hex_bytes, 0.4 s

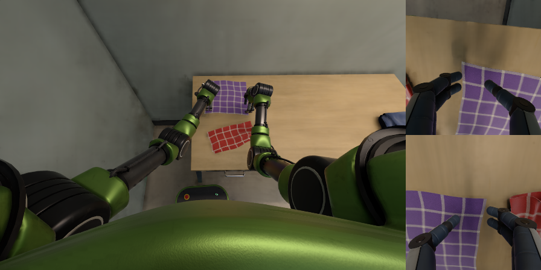R 287 784 569, 0 100 0, 10 0 -99, 48, tips 0 -33 146, 12 32 147, -12 32 147. L 35 782 582, -1 100 0, -1 0 100, 40, tips 0 29 146, 12 -28 147, -12 -29 147. Base. Camera 1661, 0 91 42, 100 0 0

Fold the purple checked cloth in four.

7FD80196A7F87FB818C1B8008447F28007CF7F28007C37F27FD804974800800800C2F80079D80280086C80880086B808800800800
